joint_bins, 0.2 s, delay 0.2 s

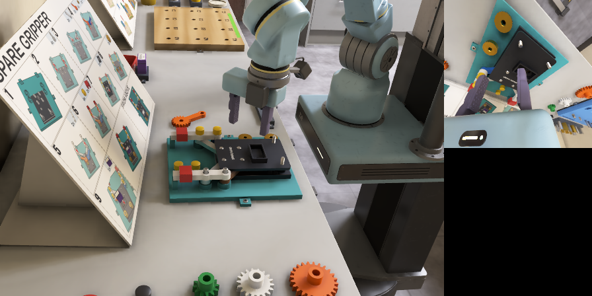R joints -33 26 18 100 -27 65 -12, 401 357 928, 0 0 -100, -75 66 0, 53. Torso joints 416. Camera 583 1030 1337, -14 -82 -55, -99 12 7

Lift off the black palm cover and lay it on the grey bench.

115 134 114 117 134 132 182 190 128
